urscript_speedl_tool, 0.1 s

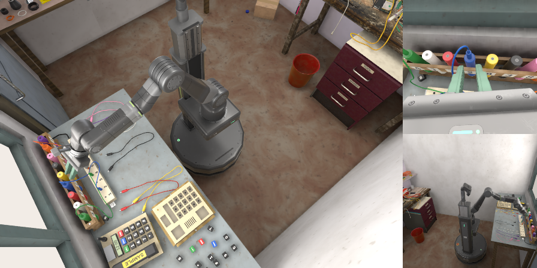R -556 989 274, -48 71 -52, -73 1 69, 21. Base. Camera 1155, -2 91 41, 100 2 0

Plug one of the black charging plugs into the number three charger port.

speedl(in_tool([-0.145, 0.009, -0.218, 0.03, -0.08, 0.55]), a=5)
rq_move(206)
set_base([0.000, 0.000, 0.00])
